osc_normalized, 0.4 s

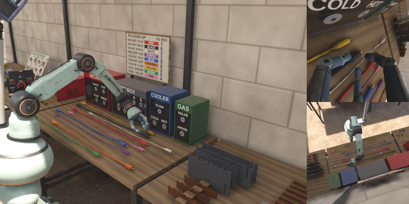R 573 -237 53, 7 -71 -70, -81 -45 38, 40, tips 0 -28 147, 24 14 146, -24 14 146. Base. Camera -529 -1393 782, 68 66 -33, 70 -71 1

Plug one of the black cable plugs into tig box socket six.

[0.019, -0.072, -0.180, 0.023, 0.002, 0.040, 0.44, 0.000, 0.000, 0.000, 0.000, 0.000, 0.000, 0.000, 0.000, 0.000, 0.000, 0.000, 0.000]
